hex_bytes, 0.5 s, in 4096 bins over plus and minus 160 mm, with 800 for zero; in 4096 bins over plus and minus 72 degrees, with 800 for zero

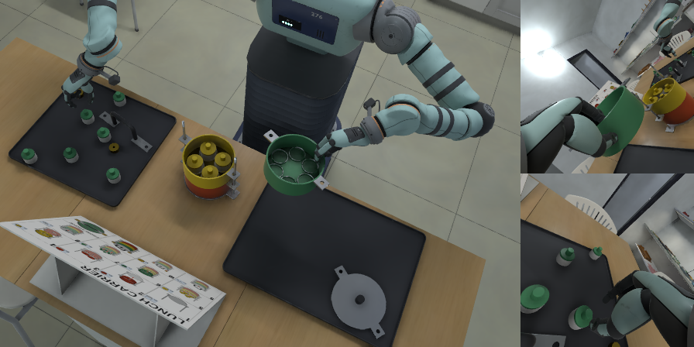R -399 1046 792, 0 100 0, -92 0 -40, 17, tips 13 19 105, 13 60 106, 6 37 62. L 215 912 569, -46 87 -17, 81 49 34, 0, tips 14 -37 102, 18 -46 104, 4 -48 104. Base. Camera 1125, 7 87 49, 100 -8 0

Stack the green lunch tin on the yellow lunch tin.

800800800800800800C8D800800800800800800800800800B484CF8E27F37C576FFFF800800800800800800800800800800800800
